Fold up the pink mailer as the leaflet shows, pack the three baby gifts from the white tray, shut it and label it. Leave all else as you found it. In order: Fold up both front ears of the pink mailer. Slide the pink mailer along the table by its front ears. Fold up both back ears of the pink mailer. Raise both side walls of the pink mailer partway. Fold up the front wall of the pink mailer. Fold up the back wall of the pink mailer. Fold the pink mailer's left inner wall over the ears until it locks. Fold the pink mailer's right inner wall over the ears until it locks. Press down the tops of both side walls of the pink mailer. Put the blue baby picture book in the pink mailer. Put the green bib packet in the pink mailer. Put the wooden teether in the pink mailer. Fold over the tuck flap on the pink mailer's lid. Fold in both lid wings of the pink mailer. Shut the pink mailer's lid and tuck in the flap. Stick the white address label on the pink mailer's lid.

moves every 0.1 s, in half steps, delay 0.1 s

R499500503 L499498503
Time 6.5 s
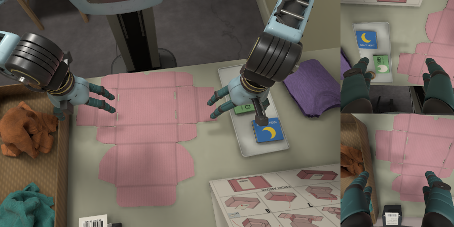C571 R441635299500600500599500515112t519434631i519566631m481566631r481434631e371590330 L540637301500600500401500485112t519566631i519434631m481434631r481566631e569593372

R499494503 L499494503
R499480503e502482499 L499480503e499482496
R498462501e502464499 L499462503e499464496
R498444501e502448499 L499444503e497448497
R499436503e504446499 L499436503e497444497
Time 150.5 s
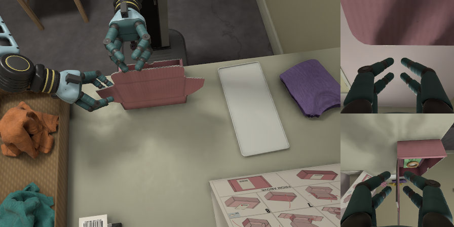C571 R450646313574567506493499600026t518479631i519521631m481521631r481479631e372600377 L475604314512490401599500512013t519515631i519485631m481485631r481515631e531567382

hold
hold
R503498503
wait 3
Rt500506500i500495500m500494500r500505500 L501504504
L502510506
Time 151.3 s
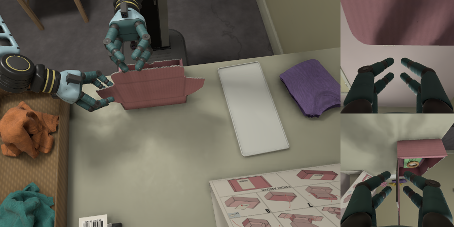C571 R450646313574567506493499600026t518479631i519521631m481521631r481479631e372600377 L475604314512490401599500512013t519515631i519485631m481485631r481515631e531567382

Rt500506500i500495500m500494500r500505500 L502514506
Rt500506500i500495500m500494500r500505500 L502514506
Rt500506500i500495500m500494500r500505500 L502514506498502501500
Rt500506500i500495500m500494500r500505500 L500514506e493504498
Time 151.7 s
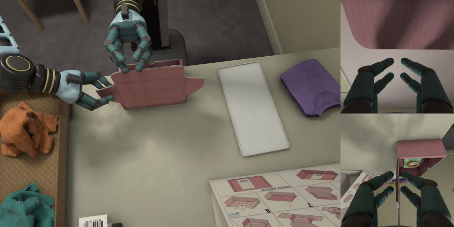C571 R450646313574567506493499600013t518486631i519515631m481514631r481484631e372600377 L475606315512490401599500512013t519515631i519485631m481485631r481515631e531568382

Rt500506500i500495500m500494500r500505500 L500514506
Rt500506500i500495500m500494500r500505500 L501514504
Rt500501500i500495500m500499500r500505500 L501514504
Ri500494500m500500499r500505500 L502514506
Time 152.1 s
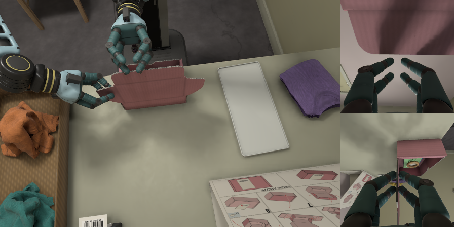C571 R450646313574567506493499600001t518493632i519510631m481509632r481490631e372600377 L475608315511489401599500511013t519515631i519485631m481485631r481515631e530569381

Rt500506497i500493497m500491496r500506497 L502512510
Rt500516493i500482490m500478489r500517491 L501510513
Rt500523487i500472481m500468480r500528482 L500508517
Rt500524486i500468478m500466477r500530479 L499506520
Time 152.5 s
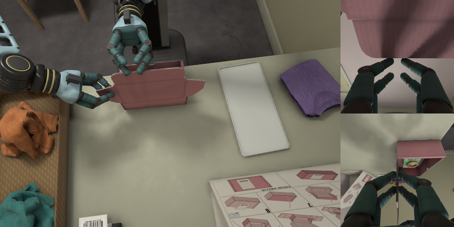C571 R450646313574567506493499600000t518493631i519508631m481507631r481493631e372600377 L475611316511489401599500511013t519515631i519485631m481485631r481515631e529570381

Rt500523486r500530479 L498506522
L497506525
Ri500469478 L497508527
L496510529
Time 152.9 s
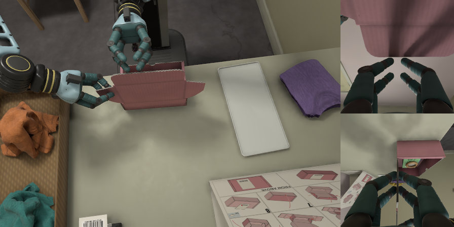C571 R450646313574567506493499600000t519495631i519507631m481506631r481493630e372600377 L474612319511489401599500511013t519515631i519485631m481485631r481515631e528571381

L496516534
L495524536
L493536537e481518496
L492546535503500501500
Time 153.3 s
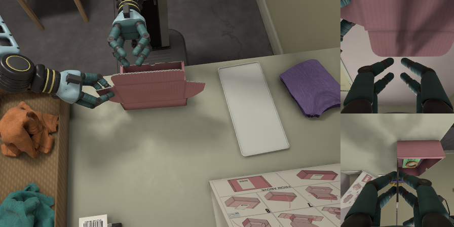C571 R450646313574567506493499600000t519495631i519507631m481506631r481493630e372600377 L473615324511489401599500511013t519515631i519485631m481485631r481515631e527573380

L492556529509500501500
L493562522515500501500
L497564510524500501500
L499564498531500503500
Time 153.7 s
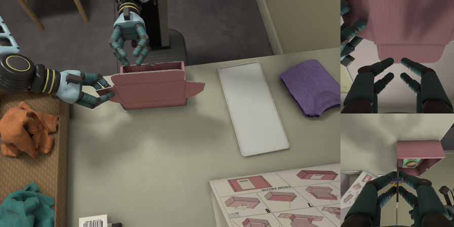C571 R450646313574567506493499600000t519495631i519507631m481506631r481493630e372600377 L471623329511493401599500511013t519515631i519485631m481485631r481515631e524578380

L502560484534500504500
L504552473534500504500e521506498
L504536477525502503500
hold
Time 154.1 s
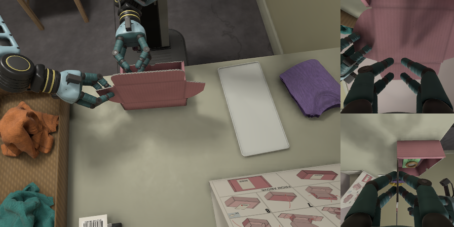C571 R450646313574567506493499600000t519495631i519507631m481506631r481493630e372600377 L471634327511511401599500511013t519515631i519485631m481485631r481515631e526582379

hold
hold
hold
L499490537
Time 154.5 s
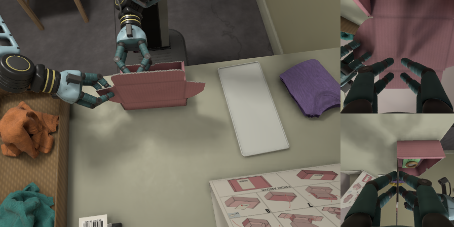C571 R450646313574567506493499600000t519495631i519507631m481506631r481493630e372600377 L471637325510517402599500510013t519515631i519485631m481485631r481515631e527582379

L500484566
L514484580504508499500
L535486568509516496500
L559492546515526494500e582448513
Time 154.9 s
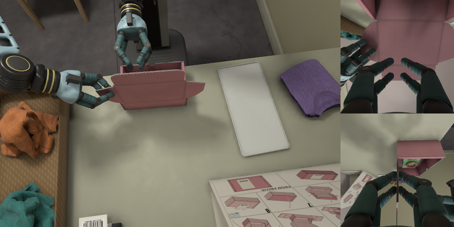C571 R450646313574567506493499600000t519495631i519507631m481506631r481493630e372600377 L472635334508519402600500508013t519515631i519485631m481485631r481515631e528581379

L577496528519534493500e609434526
L587498520521536494500e632434541
L590500517521538494500e656454560
L590500517523538493500e671478582
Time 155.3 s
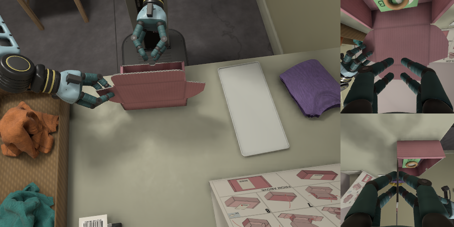C571 R450646313574567506493499600000t519495631i519507631m481506631r481493630e372600377 L484635339490529405599496489013t519515631i519485631m481485631r481515631e544571383

Rt500522487i500468477m500468478r500530478 L588500517523540493500e674498606
L588498517521540494500e670510629
L588500517521540492500e650518643
L587500515521540492500e625522651
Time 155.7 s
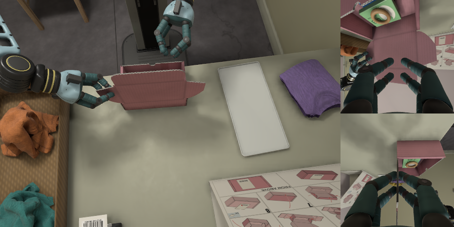C571 R450646313574567506493499600000t519495631i519507631m481506631r481494630e372601377 L498635342471542414594496466013t519515631i519485631m481485631r481515631e572569399

L587502514522540491500e592524642
L575500510521538494500e567528622
L563498503518534495500e541530589
L551494498514532497500e526524561
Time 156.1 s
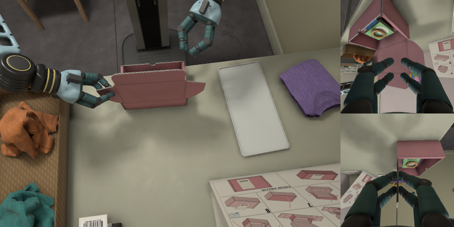C571 R450646314574567506493499600000t519495631i519507631m481506631r481494630e372601377 L512636345456554429584497446013t519515631i519485631m481485631r481515631e590573424

L541490489509530496500e513510534
L535490480507530497500e504498509
L532490471505530496500e496496489
L532490462504536494500e494514474
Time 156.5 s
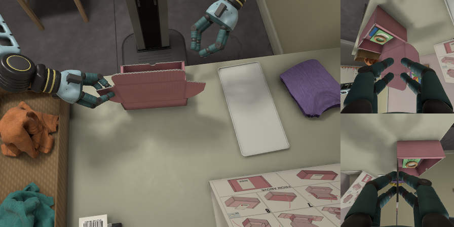C571 R450646313574567506493499600000t519495631i519507631m481506631r481494630e372600377 L519636343445559441573499432013t519515631i519485631m481485631r481515631e593576432

L530490456504542494500e492526462
L528488451504546494500e489534450
L527486449503548497500
L527486447502546495500
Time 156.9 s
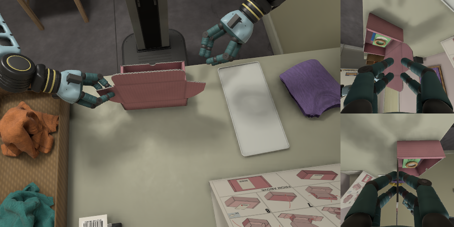C571 R450646313574567506493499600000t519495631i519507631m481506631r481494630e372601377 L524634335436563457556499417013t519515631i519485631m481485631r481515631e592579428

L528488446504546494500e464522418
L528488446504546494500e454520415
L525492454504540494500e453522422
L514494471e466516447
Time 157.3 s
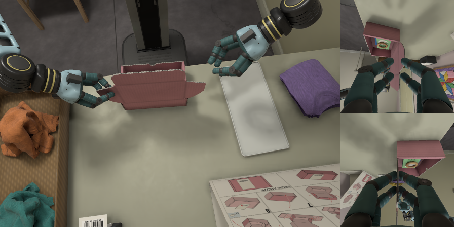C571 R450646313574567506493499600000t519495631i519507631m481506631r481494630e372600377 L530633327428566477531501405013t519515631i519485631m481485631r481515631e587582415

L506494487
hold
hold
hold
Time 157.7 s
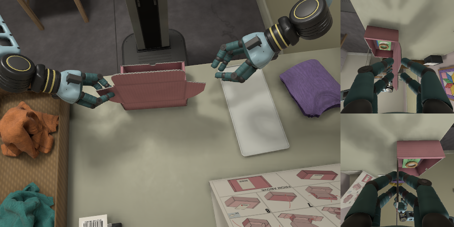C571 R450646313574567506493499600000t519495631i519507631m481506631r481494630e372600377 L531632324428567483524501403013t519515631i519485631m481485631r481515631e583584408

L501500502500500500500
hold
L496492501496496501500
R499498503 L489476500490484506500
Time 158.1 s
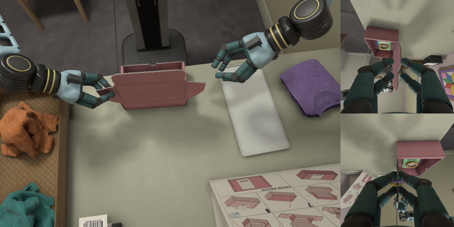C571 R450646313574567506493499600000t519495631i519507631m481506631r481494630e372600377 L531632324428567483524501403013t519515631i519485631m481485631r481515631e583584408

L480460499485474512500e526510539
L478448498482466515500e531516548
L476444499481464516500
L475444497478462515500
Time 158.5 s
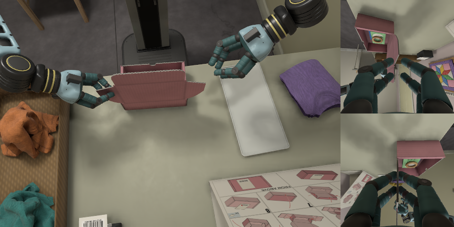C571 R450646313574567506493499600000t519495631i519507631m481506631r481494630e372600377 L528626323428561467538495408013t519515631i519485631m481485631r481515631e587585414

L473444497479462517500
L473444497479462517500
L473446497479462517500
L473448496478462515500
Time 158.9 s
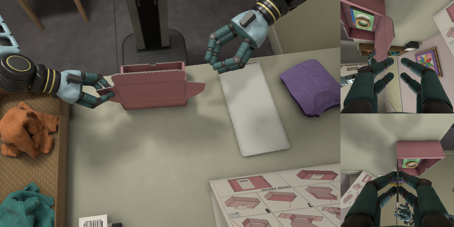C571 R450646313574567506493499600000t519495631i519507631m481506631r481494630e372600377 L524617321433549445558488419013t519515631i519485631m481485631r481515631e591585422

Ri500468476m500469479 L470452494480464514500
L469460497482470514500e496460501
L468470500485476512500
L465476503487478511500e493492488
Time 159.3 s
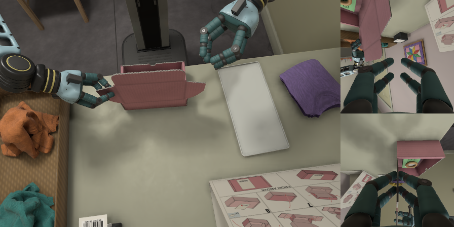C571 R450646313574567506493499600000t519495631i519507631m481506631r481494630e372600377 L520609319443537427574485435013t519515631i519485631m481485631r481515631e591581425

L453482501485476512500
L445482496482470515500
L436484490477464518500
L429488489475460518500
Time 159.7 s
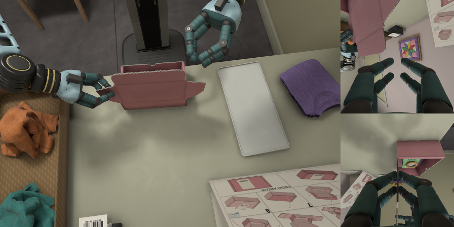C571 R450646313574567506493499600000t519495631i519507631m481506631r481494630e372600377 L512607319452528417583485447013t519515631i519485631m481485631r481515631e591583422

L421492490475458518500
L415496492476460520500
L413500491476460520500
L414502493477460518500
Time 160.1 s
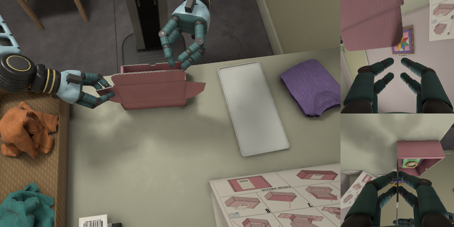C571 R450646313574567506493499600000t519495631i519507631m481506631r481494630e372600377 L499605316470512405594488469013t519515631i519485631m481485631r481515631e583597409

L414504493479460517500
L412504494479460517500
L412506494479462517500
L416506494480464514500e359540447
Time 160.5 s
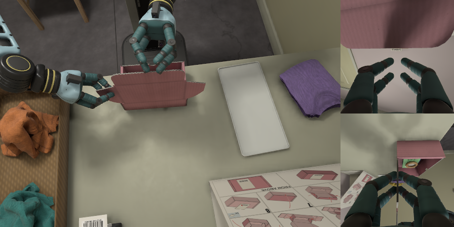C571 R450646313574567506493499600000t519495631i519507631m481506631r481494630e372600377 L485606313491498400600495492013t519515631i519485631m481485631r481515631e565608394

L439504498485474510500
hold
hold
hold
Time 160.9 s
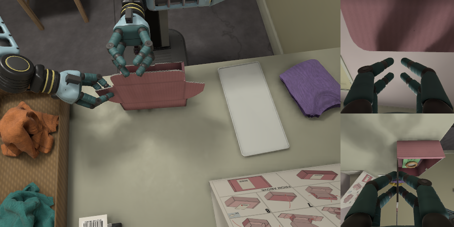C571 R450646313574567506493499600000t519495631i519507631m481506631r481494630e372601377 L475606312506489401600500506013t519515631i519485631m481485631r481515631e547614387

hold
hold
L499508503
L497518503
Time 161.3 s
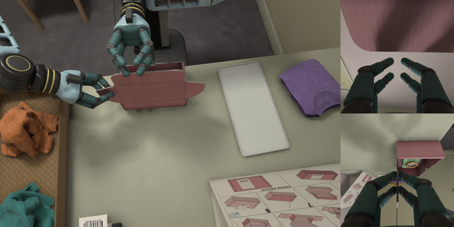C571 R450646313574567506493499600000t519495631i519507631m481506631r481494630e372601377 L476606312506489401600500506013t519515631i519485631m481485631r481515631e546614387

L497526503
L499524503
L501518502
L501514504
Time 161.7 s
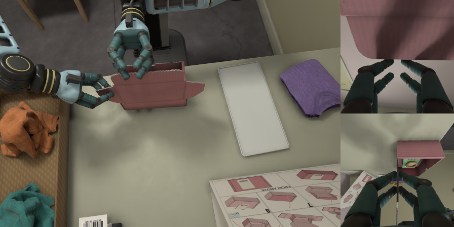C571 R450646313574567506493499600000t519495631i519507631m481506631r481494630e372601377 L475610312506489401600500506013t519515631i519485631m481485631r481515631e546615387

L501508508
L499508513
L499508520
L500510522
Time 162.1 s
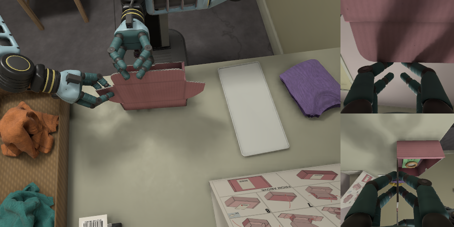C571 R450646314574567506493499600000t519495631i519507631m481506631r481494630e372601377 L475611314506489401600500506014t518515631i519485631m481485631r481515631e546616388

L499512524i500499500
L497514527
L497518531
L497520531
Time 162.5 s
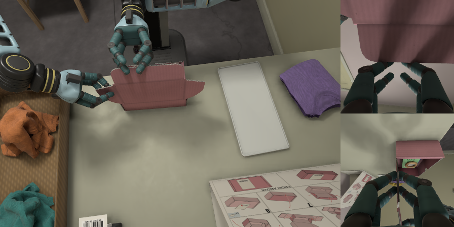C571 R450646314574567506493500600000t519494631i519507631m481507631r481494630e372601377 L474612317506489401600500506014t518516631i519486631m481485631r481515631e546617388

L499520524t501499499i500498500
hold
Ri500467475 Lt502498499
L501510502
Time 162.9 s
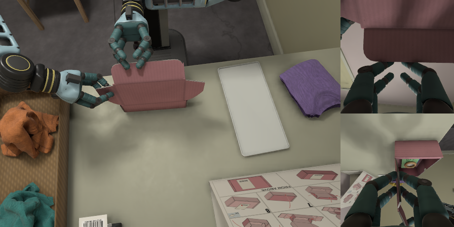C571 R450646313574567505493500600000t519495631i519507631m481507631r481494630e372601377 L474613321506489401600500506013t518516631i519486630m481485631r481515631e546619389

Li500497501
Lt501498500
hold
Li500496502
L498512507
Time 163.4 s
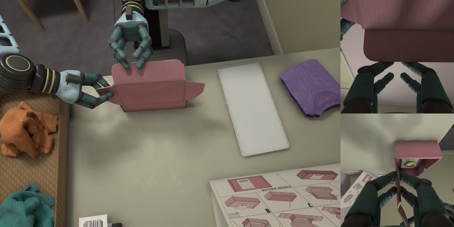C571 R450646313574567505493500600000t519495631i519507631m481507631r481494630e372601377 L474613321506489401600500506013t519516631i519486630m481485631r481515631e546619389

L497522520t501497500e496504501
L493536533
L492548535
L492558529504498500500
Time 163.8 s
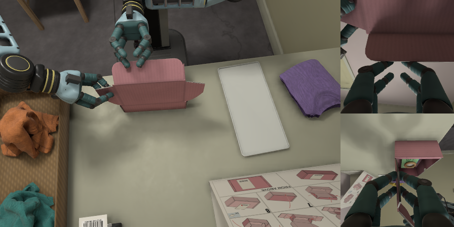C571 R450646313574567505493499600000t519495631i519507631m481506631r481494630e372601377 L473617325506489401600500506014t519515632i519485631m481485631r481515631e546619390

L493564520511498502500t500498499
L495566508520500501500
L496566500529500502500
L498562488533500502500i500498500
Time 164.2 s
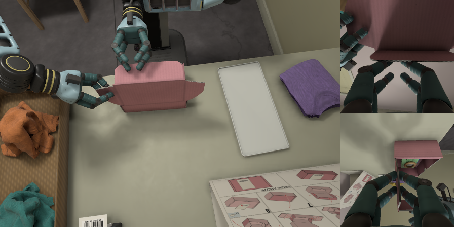C571 R450646313574567506493499600000t519495631i519507631m481507631r481494630e372601377 L472627327506497400600500506014t519514631i519484632m481485631r481515631e544624392

L501558474536500503500t500499499
L503546469530500501500i500499500
L504528477520500501500t500501500
Lt500502501
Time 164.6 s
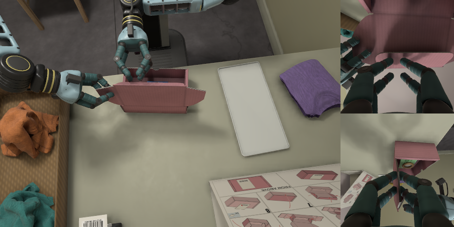C571 R450646313574567506493499600000t519495631i519507631m481506631r481494630e372601377 L471636323506515401600500506012t519513630i519484631m481485631r481515631e543626393

hold
hold
hold
Rt500521488r500530479 L507492536e511498502
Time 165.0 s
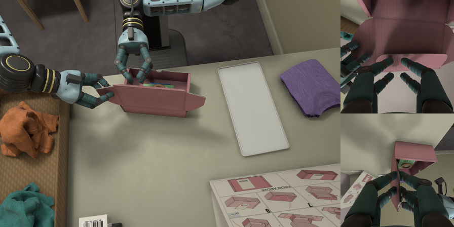C571 R450646313574567506493499600000t519495631i519507631m481506631r481494630e372600377 L472637323506517402600500506014t519515631i519485631m481485631r481515631e543626393

L513486566500502500500e522500507
L529484575504510499500e550494513
L544488558507518497500i500499500
L562492532512528493500i500501500
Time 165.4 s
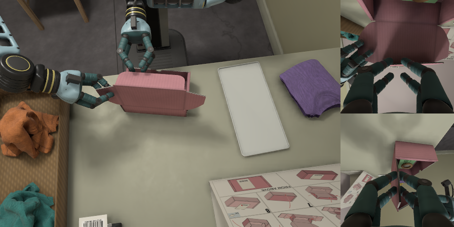C571 R450646313574567506493499600000t519495631i519507631m481507631r481494630e372600377 L474636331503519402600500503015t519515631i519484632m481485631r481515631e547626394

L573496512516534492500
L582496500516538492500
L584496495518540491500
L584498495518542491500
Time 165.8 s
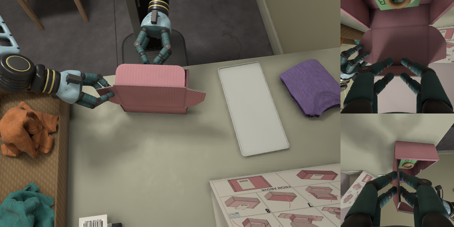C571 R450646313574567506493499600000t519495631i519507631m481507631r481494630e372601377 L485635334485528405599496483014t519515631i519484631m481485631r481515631e565619400

L581498494519542493500
L581498494519542493500
L581498494519542493500
L583498493518542491500
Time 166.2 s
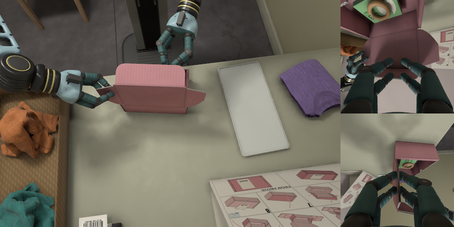C571 R450646313574567506493499600000t519495631i519507631m481507631r481494630e372601377 L498636333465539415591494460014t519515631i519485631m481485631r481515631e584606413

L581498494519542493500
L572494493517538493500e524416534
Ri500466474r501529480 L562492493515532494500
L557494491513528495500
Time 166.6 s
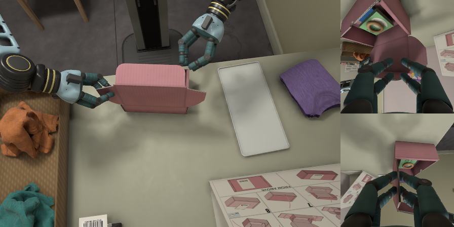C571 R450646313574567506493499600000t519495631i519507631m481507631r481494630e372600377 L511636333448549430579496439014t519515631i519485631m481485631r481515631e591593424

L556496485512528493500
L556496478512532491500
L549492470510538492500
L541492463508544493500
